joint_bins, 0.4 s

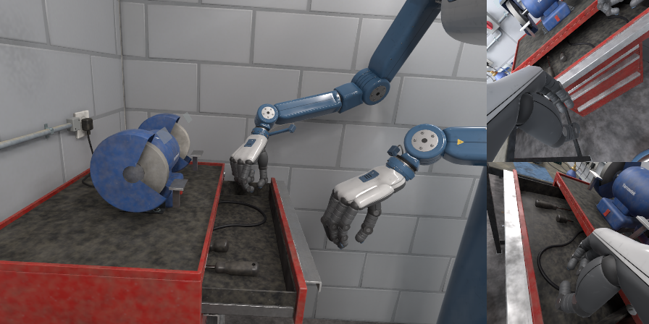R joints 12 24 -25 74 62 -54 -47, 623 -204 925, -14 11 -98, 63 77 -1, 15, tips 24 40 155, 25 91 157, 9 61 105, -14 57 94, -30 55 85. L joints -24 13 -29 109 -25 -52 42, 397 101 940, -1 0 -100, -100 -1 1, 36, tips 22 -38 176, 30 -95 178, 6 -97 178, -18 -98 173, -39 -101 155. Torso joints 817. Camera 684 769 1315, -1 -96 -28, -100 0 6

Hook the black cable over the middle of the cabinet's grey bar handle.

129 127 128 124 132 128 123 21 129 130 127 128 125 127 128 128 129 127 128 127 128 129 128 129 129 126 124 127 130 131 75 127 130 129 128 126 129 128 128 128 128 128 128 128 128 128 128
